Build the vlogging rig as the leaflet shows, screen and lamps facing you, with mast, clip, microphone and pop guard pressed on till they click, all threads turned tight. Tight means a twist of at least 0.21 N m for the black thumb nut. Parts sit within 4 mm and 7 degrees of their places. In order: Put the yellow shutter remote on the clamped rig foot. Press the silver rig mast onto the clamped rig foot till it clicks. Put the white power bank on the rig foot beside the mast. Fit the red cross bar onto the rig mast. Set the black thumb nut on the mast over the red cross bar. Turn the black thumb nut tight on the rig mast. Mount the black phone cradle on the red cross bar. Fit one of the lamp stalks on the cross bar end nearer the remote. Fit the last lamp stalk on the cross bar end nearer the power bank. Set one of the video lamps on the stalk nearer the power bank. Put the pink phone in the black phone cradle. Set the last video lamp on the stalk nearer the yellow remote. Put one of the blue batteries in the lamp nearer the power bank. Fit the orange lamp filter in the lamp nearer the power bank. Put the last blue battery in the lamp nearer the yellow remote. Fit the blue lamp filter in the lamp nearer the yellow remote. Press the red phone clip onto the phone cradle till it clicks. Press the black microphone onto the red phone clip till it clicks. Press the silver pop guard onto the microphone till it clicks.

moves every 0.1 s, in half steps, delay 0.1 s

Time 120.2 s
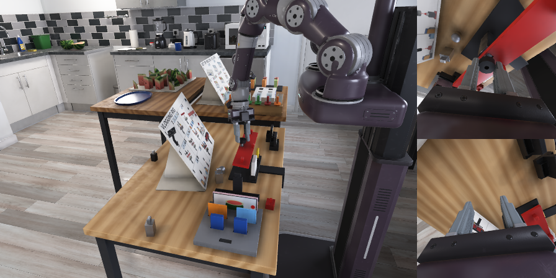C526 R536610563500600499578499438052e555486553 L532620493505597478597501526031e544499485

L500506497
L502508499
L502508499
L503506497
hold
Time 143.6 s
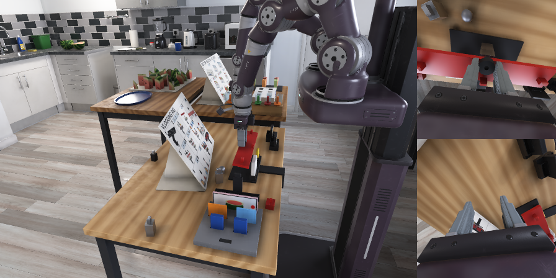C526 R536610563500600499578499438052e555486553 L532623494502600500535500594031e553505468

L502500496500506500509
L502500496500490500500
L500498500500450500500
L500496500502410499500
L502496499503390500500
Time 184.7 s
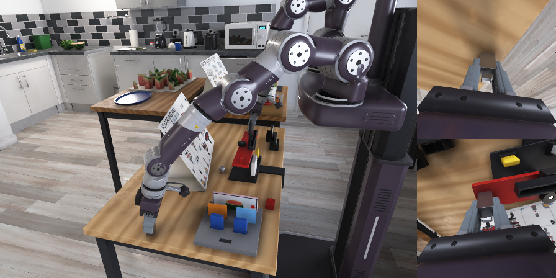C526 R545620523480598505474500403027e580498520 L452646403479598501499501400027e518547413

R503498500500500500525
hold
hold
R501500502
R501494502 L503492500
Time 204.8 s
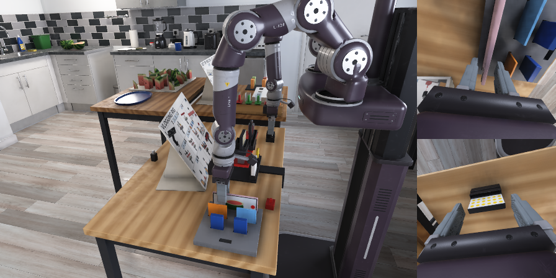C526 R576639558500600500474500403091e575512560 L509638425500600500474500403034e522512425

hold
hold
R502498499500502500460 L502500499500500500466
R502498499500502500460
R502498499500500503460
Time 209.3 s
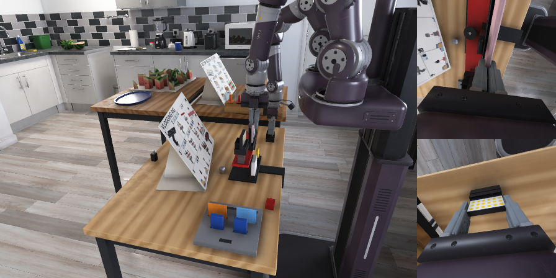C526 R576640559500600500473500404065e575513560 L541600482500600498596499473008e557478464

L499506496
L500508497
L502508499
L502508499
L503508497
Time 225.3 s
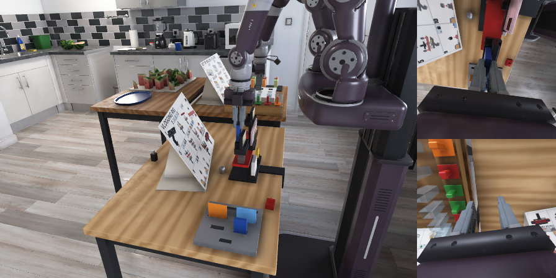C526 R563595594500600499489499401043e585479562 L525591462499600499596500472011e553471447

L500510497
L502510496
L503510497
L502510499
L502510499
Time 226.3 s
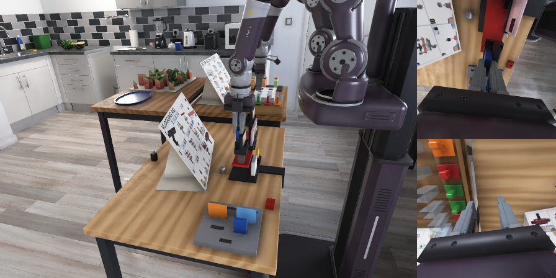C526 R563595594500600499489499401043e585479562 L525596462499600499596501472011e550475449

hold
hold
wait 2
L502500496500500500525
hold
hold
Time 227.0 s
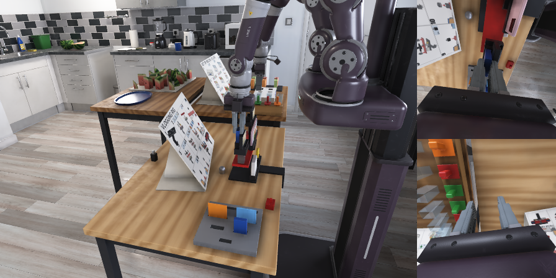C526 R563595594500600499489499401043e585479562 L525596462500600499596500472029e550475449

L502498499
L502490499
L503476497
L500462487500492500500
L491452474501476502500
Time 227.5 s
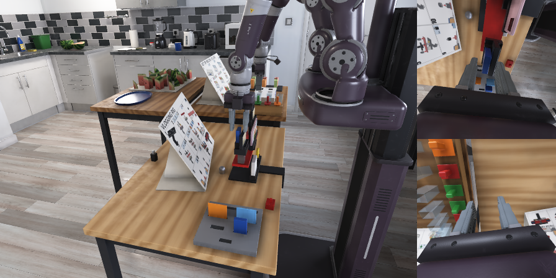C526 R563595594500600499489499401043e585479562 L525593462499600499596500472036e551473448

L482466450500454500500
L473500424500432500500
L463532406500414500500
L458552394500402500500
L458560387500398500494
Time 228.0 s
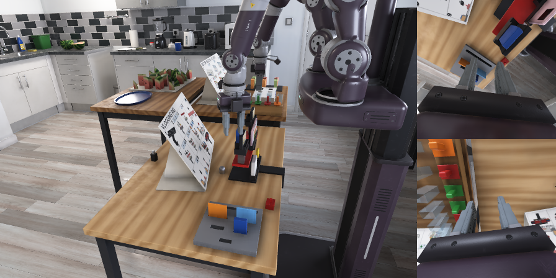C526 R563595594500600499489499401043e585479562 L517592445500600499596500527036e550471439

L458564387498396501500
L460574393498400501500
L463586403498410501500
L471598422498428501500
L482606450498454501500
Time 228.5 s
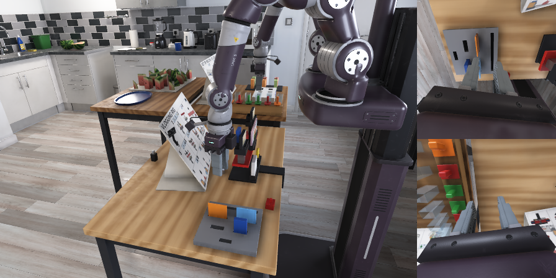C526 R563595593500600499489499401043e585479562 L506611419502600500541499591030e533487423

L491594474498476501500
L498568488498490501500
L503536497
L503514500
hold
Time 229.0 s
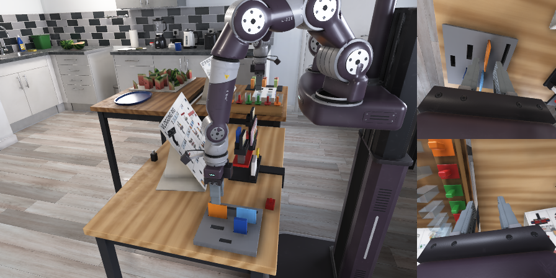C526 R563595593500600499489499401043e585479562 L504630414502600500526499597030e524505417

hold
hold
L500508500
L503518500
L503528500
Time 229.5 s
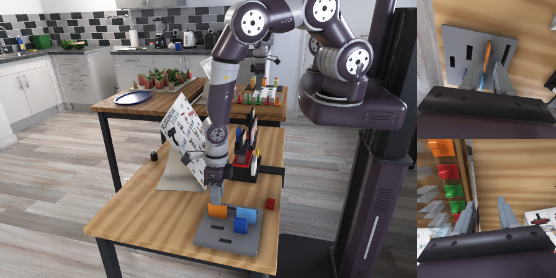C526 R563595593500600499489499401043e585479562 L504631414502600500526500597030e524506417

L500534500
L503530500
L503518500
L502508499
hold
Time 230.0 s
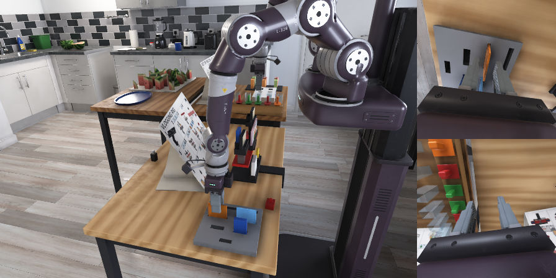C526 R563595593500600499489499401043e585479562 L504638414502600500526500597030e522513417

hold
L502498499500500500470
hold
L500498500
hold
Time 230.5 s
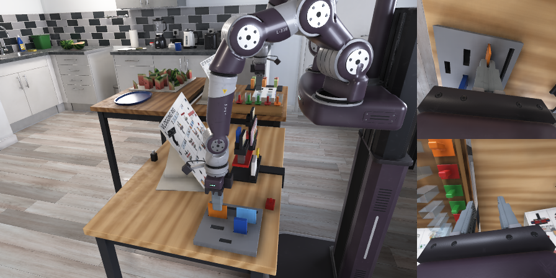C526 R563595593500600499489499401043e585479562 L504638414502600500526500596003e522514416

hold
hold
L503484500
L503464500
L511436504500500497500
L523414512502504490500
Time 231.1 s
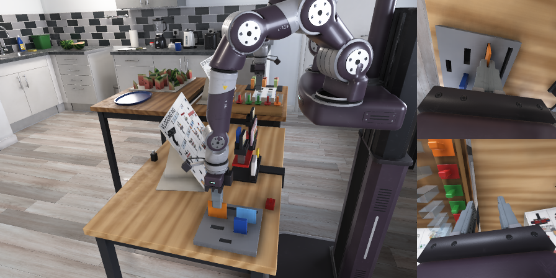C526 R563595593500600499489499401043e585479562 L504635414501600500526500596003e523510417

L549406527505516481500
L573408543507534474500
L589418553509556477500
L594428560510574484500
L588432567512586490500
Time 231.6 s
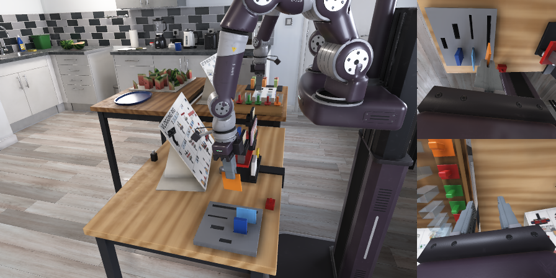C526 R563595593500600499489499401043e585479562 L518612422515599501548492588003e532490423

L574430576510592494500
L552426584512596498500
L530426589513596503500
L512432589511592501500
L499442587510584499500
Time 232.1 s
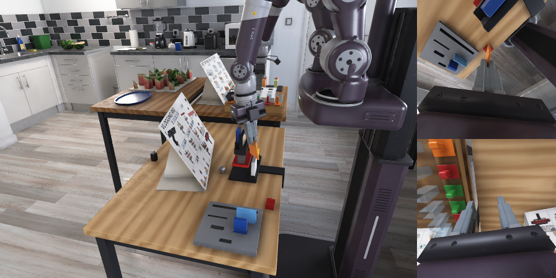C526 R563595594500600499489499401043e585479562 L534593442516599495596486523003e549472439

L489468574512564511500
L486498558515542524500
L491518536514522523500
L497526515507508512500
L500520503
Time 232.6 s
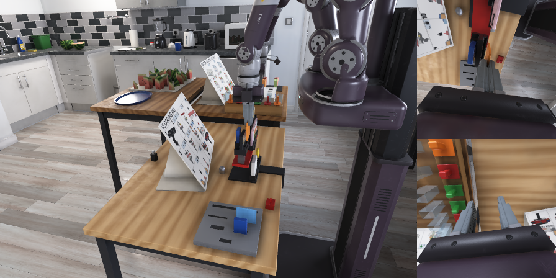C526 R563595594500600499489499401043e585479562 L532588460502600498596498473003e558468446

hold
hold
hold
L502498499
L497500497
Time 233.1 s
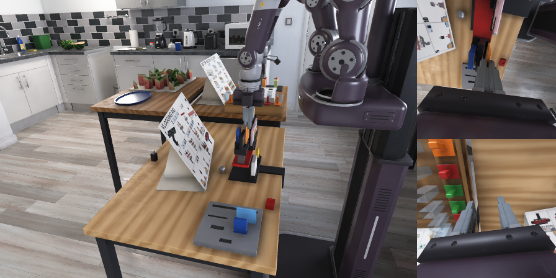C526 R563595594500600499489499401043e585479562 L532591461500600499596500472003e557470447

L492500496
L495504497
L499506498
L502508499
L502508499
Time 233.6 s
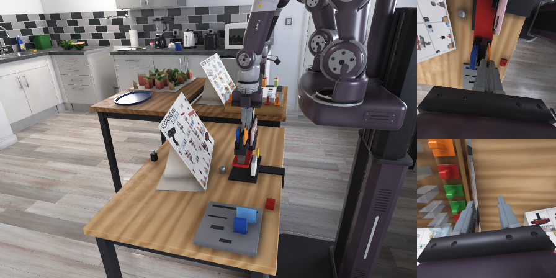C526 R563595594500600499489499401043e585479562 L531592460500600499596500472003e556471447

L502510496
L502510496
L502508499
L502508499
L502508499
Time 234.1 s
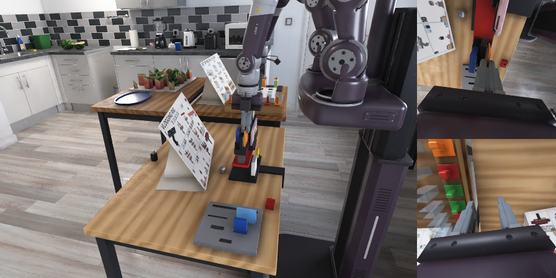C526 R563595594500600499489499401043e585479562 L531595460500600499596500472003e554472448

L502508499
hold
L502502499
hold
hold
L500498497
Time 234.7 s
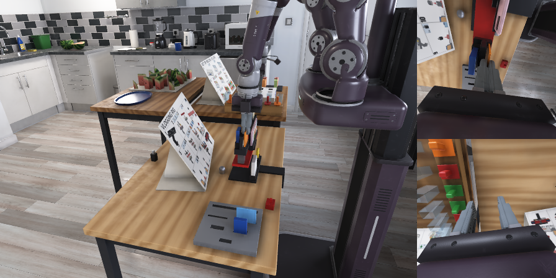C526 R563595593500600499489499401043e585479562 L531596460500600499596500472003e553474449

hold
L502500499
hold
L502500499500500500511
hold
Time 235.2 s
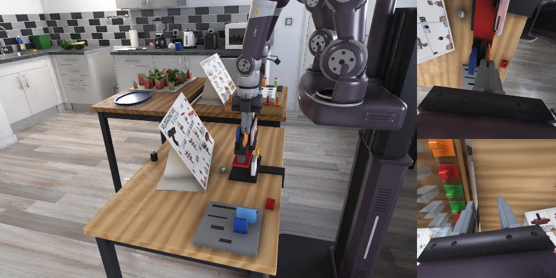C526 R563595594500600499489499401043e585479562 L531596460500600499596500472003e553473448

hold
hold
L502494499
L503482497
L502466493500500497500
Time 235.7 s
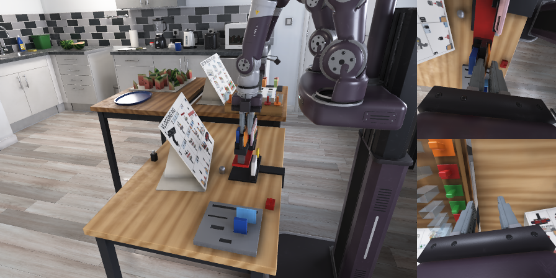C526 R563595594500600499489499401043e585479562 L531595461500600499596500472014e553473448

L502452477497498490500
L500454456492488484500
L496480430493458485500
L491510408492428491500
L487534391493410495500
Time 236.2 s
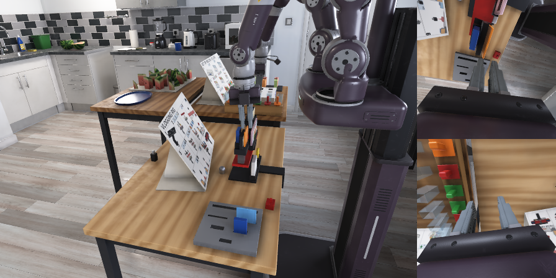C526 R563595594500600499489499401043e585479562 L530587450510599496599490492014e555468442

L486548384492402496524
L487554381492400496500
L487554381490400498500
L487556381490400498500
L485562385490406503500
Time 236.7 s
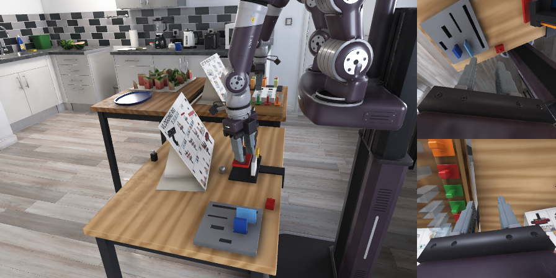C526 R563595593500600499489499401043e585479562 L525600421515599502568488572038e542477424

L484576393489424512500
L485588411490448519500
L490596441491474518500
L493592467492490515500
L498570486494498508500
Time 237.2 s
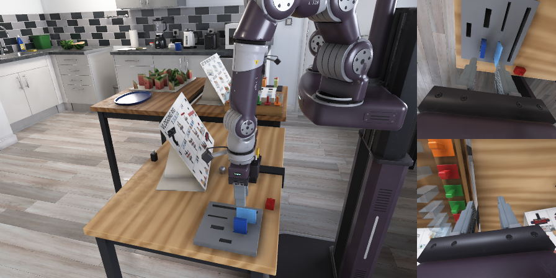C526 R563594593500600499489499401043e585479562 L521622399504600502526497596038e534495405

L502544496
L503520500
hold
hold
hold
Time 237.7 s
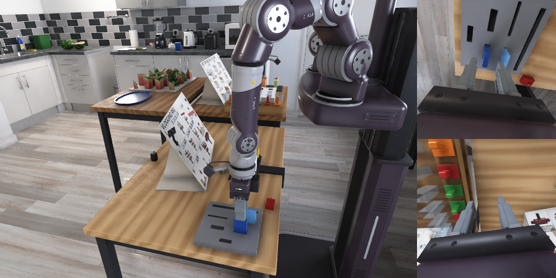C526 R563595593500600499489499401043e585479562 L521630398502600500526500597038e532504403

L499514498
L499530498
L500536497
L500532497
L502518499
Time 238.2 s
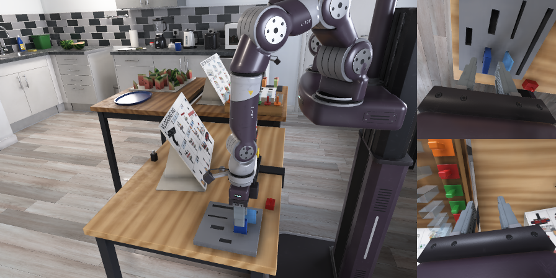C526 R563595593500600499489499401043e585479562 L520636397502600499526500597038e531510402

hold
hold
L500498500
L500498500501500502462
hold
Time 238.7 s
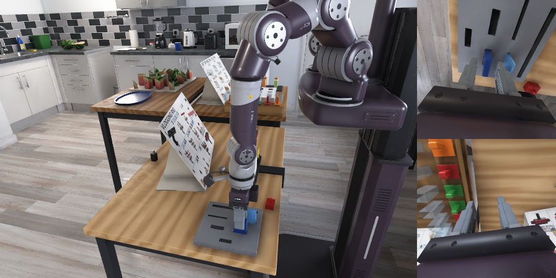C526 R563595593500600499489499401043e585479562 L520638397502600499526500597038e531512402

hold
hold
L503500500
hold
hold
L503484500
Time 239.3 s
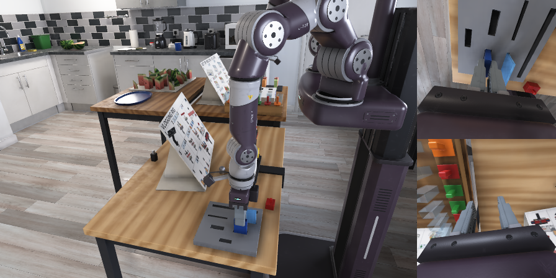C526 R563595593500600499489499401043e585479562 L520638397501600500526500597011e530512401

L503464500
L502432499
L500406503500500497500
L495396528502500493500
L485398557504500492500
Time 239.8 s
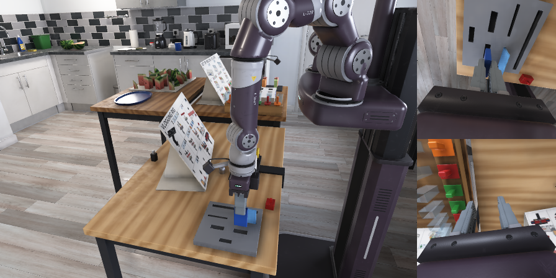C526 R563595593500600499489499401043e585479562 L520625398501600500526500597011e533499403

L474416587504504489500
L466440606504510489500
L462460617502524493500
L459472620501536502500
L458478621504542507500
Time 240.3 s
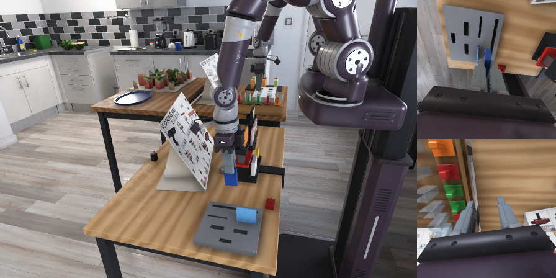C526 R563595593500600499489499401043e585479562 L513606420509600500534497594011e535484423

L458478624505544512500
L460476627505546509500
L469476628505546506500
L483476629503548503500
L498476629504550502500
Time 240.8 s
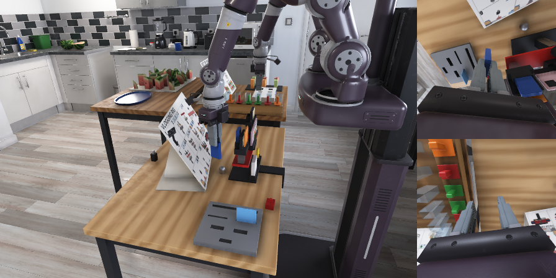C526 R563595593500600499489499401043e585479562 L503600453502600499568499573011e536482443

L520474630503552500500
L539474624503554500500
L556474617503552500500
L570474611502550499500
L578474606502550499500
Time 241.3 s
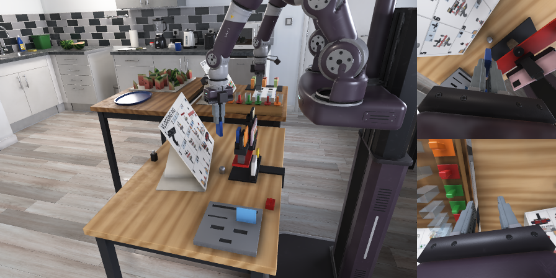C526 R563595594500600499489499401043e585479562 L510594486501600499594500535011e544481461

L582474604502550499500
L583476603502550499500
L582478601502548499500
L577482592502544499500
L564488577502538499500
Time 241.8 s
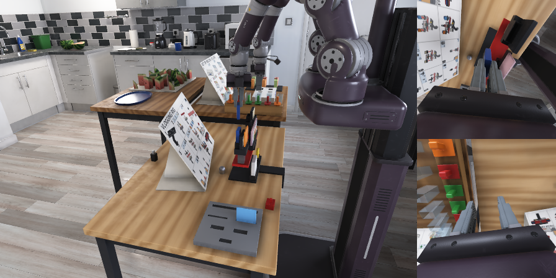C526 R563595594500600499489499401043e585479562 L531587513500600498600500492011e558479474

L542502551502524499500
L523514528
L511514509502502499500
hold
hold
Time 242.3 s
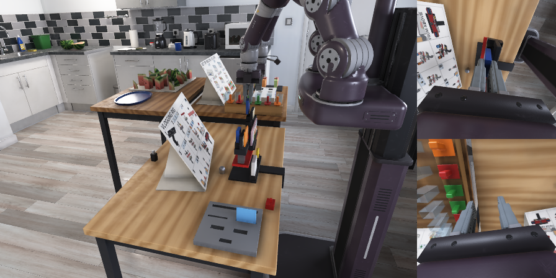C526 R563595594500600499489499401043e585479562 L541588525500600499596499474011e563482480

hold
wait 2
L505498496
L506498495501500502500
L509498495501500504500
L509500495
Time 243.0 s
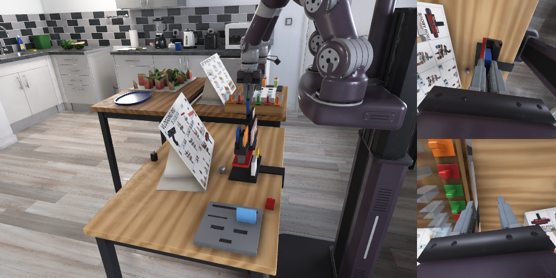C526 R563595594500600499489499401043e585479562 L542589525500600499596500474011e563482480

L506504495
L502506496
L500508497
L500508497
L503510497
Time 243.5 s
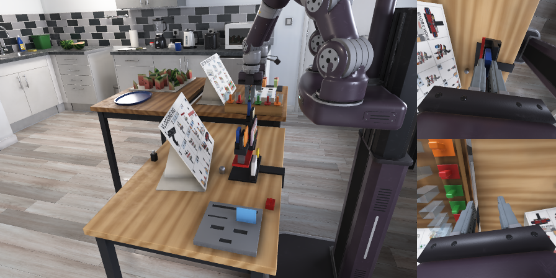C526 R563595594500600499489499401043e585479562 L542590524499600499596501474011e564483481

L503510497
L500510497
L500508497
L502508499
L502508499
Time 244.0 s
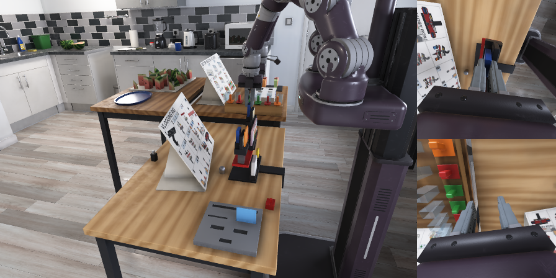C526 R563595594500600499489499401043e585479562 L542593524499600499596501474011e563484482

L502510496
L502508496
hold
L502502499
hold
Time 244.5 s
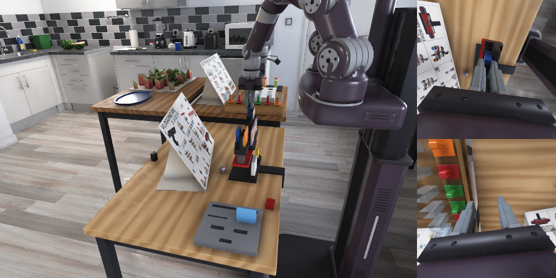C526 R563595594500600499489499401043e585479562 L543595524499600499596501474011e563486483

hold
L502498499
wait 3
L500498497500500500525
hold
hold
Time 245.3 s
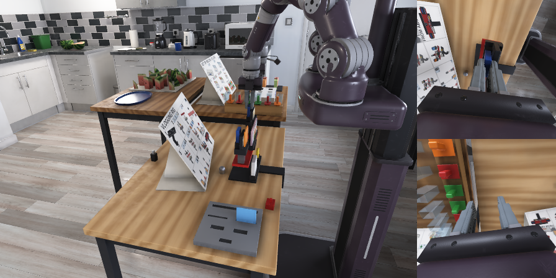C526 R563595594500600499489499401043e585479562 L542595524499600499596501474025e563486483

hold
hold
L503488497
L503474495
L505458478501494502500
L507450455501486502500
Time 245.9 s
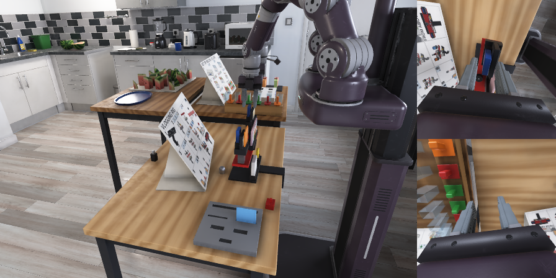C526 R563595594500600499489499401043e585479562 L543593524499600499596501474036e563484482

L514468420500472500500
L518496391499458498494
L521520376496450498500
L523530371495448497500
L525536367486446493500
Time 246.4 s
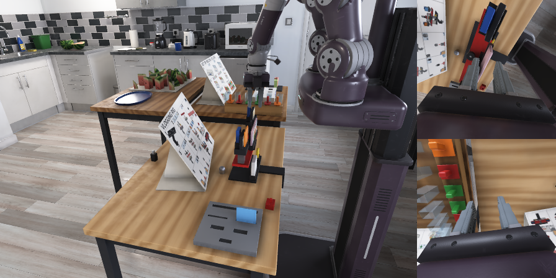C526 R563595593500600499489499401043e585479562 L545588503499600499600501502030e566474469

L523536366480446488500
L518538365479446484500
L511538366480446483500
L499538368483444483500
L490540370487442485500
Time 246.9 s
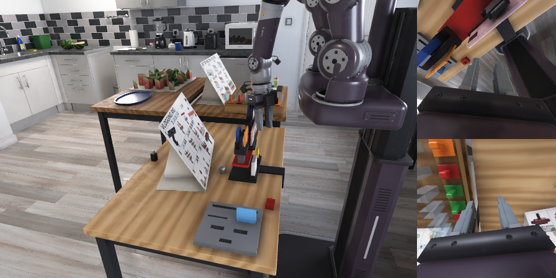C526 R563595594500600499489499401043e585479562 L549598468513598487587495549030e557476460

L480540376493444488500
L470540379498444491500
L458540384502444496500
L451540385501444502500
L444544386500452518500
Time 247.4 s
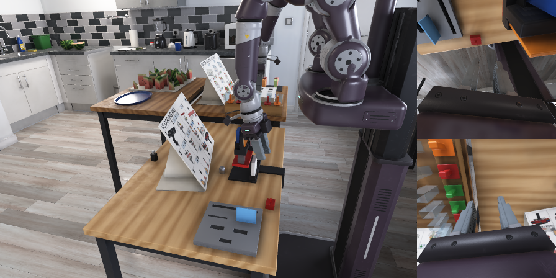C526 R563595594500600499489499401043e585479562 L542609437530595496550488586030e536486437

L439548387497464537500
L448556400494480539500
L457564421493492535500
L473560452494498524500
Re498500501 L485544479e523546494
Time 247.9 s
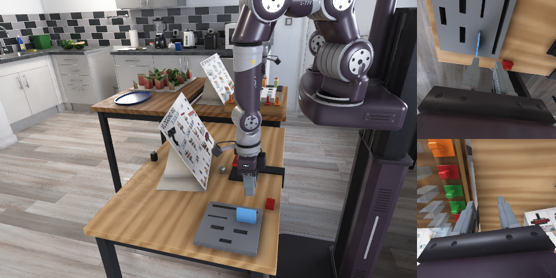C526 R563594593500600499489499401043e585479562 L528623411507600502526497597030e532497411

L492522491
L497506497
hold
hold
Re494492508 L499508498
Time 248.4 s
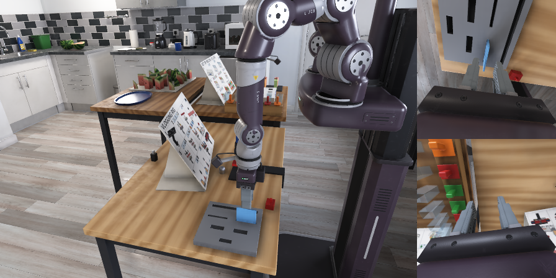C526 R563595593500600499489499401043e585479562 L526630408502600500526499597030e534503410

L502518499
L502528499
L502534499
L502528499
L502518499
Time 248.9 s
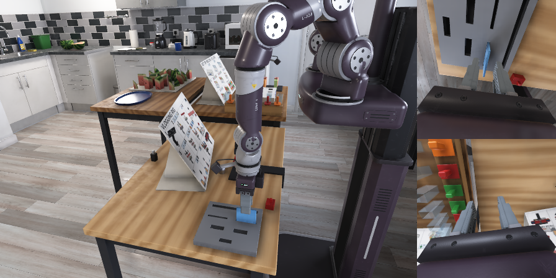C526 R563595593500600499489499401043e584478563 L526635408502600500526499597030e533509410

L500508500
hold
L502498499498502501500
hold
L502498499500500500470
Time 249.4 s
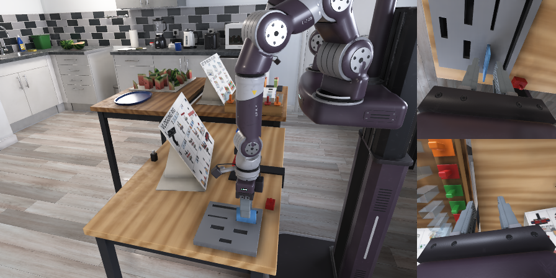C526 R563595593500600499489499401043e585478563 L525638408502600500527500596030e535512411

hold
hold
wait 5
L503500500
hold
hold
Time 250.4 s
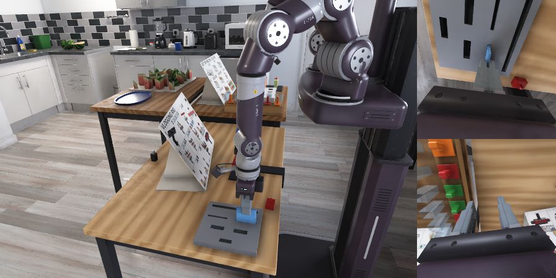C526 R563595593500600499489499401043e584478563 L525638408502600500527500596003e535512411

L503484500
L503462500
L502426499
Re502500499 L507400505e522406510
L519388529502500490500
